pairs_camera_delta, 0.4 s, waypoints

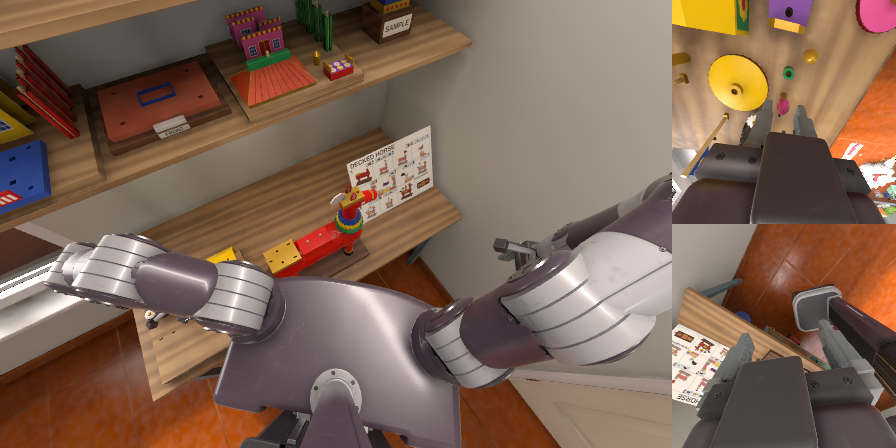R 440 135 660, 1 46 89, -20 87 -44, 94. L -482 304 908, 0 45 89, 51 77 -39, 32. Base. Camera 1048, 0 -46 -89

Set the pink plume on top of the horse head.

R: position x=+0 y=+0 z=+0 rotation rx=+0.0 ry=+0.0 rz=+0.0 | L: position x=-1 y=+19 z=+36 rotation rx=+0.0 ry=-0.1 rz=+0.0 | base forward=+0 left=+0 turn_left=+0.0
